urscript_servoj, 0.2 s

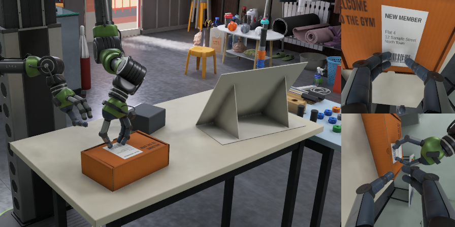R joints -44 -26 119 -19 -70 40, 421 -49 939, 93 11 -34, 34 4 94, 16, tips 0 -17 145, 12 16 147, -12 15 146. L joints -19 16 83 35 -81 116, 548 -9 895, 1 0 -100, 12 -99 0, 29, tips 0 24 145, 12 -22 147, -12 -23 147. Torso joints 709. Base. Camera 1690 -741 1555, -71 60 -38, 63 77 3
servoj([-0.7706, -0.4461, 2.0828, -0.3332, -1.2215, 0.6963]) # right
rq_move(223) # right
set_thumb([0.000, -0.017, 0.145]) # right
set_index([0.012, 0.016, 0.147]) # right
set_middle([-0.012, 0.015, 0.146]) # right
servoj([-0.3376, 0.2790, 1.4537, 0.6184, -1.4054, 2.0262]) # left
rq_move(196) # left
set_thumb([0.000, 0.024, 0.145]) # left
set_index([0.012, -0.022, 0.147]) # left
set_middle([-0.012, -0.023, 0.147]) # left
set_torso([0.709])
set_base([0.000, 0.000, 0.0000])

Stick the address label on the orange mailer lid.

servoj([-0.7693, -0.4447, 2.0821, -0.3322, -1.2224, 0.6947]) # right
servoj([-0.3426, 0.2577, 1.4730, 0.6218, -1.4093, 2.0366]) # left
rq_move(191) # left
set_thumb([0.000, 0.024, 0.146]) # left
set_index([0.012, -0.026, 0.147]) # left
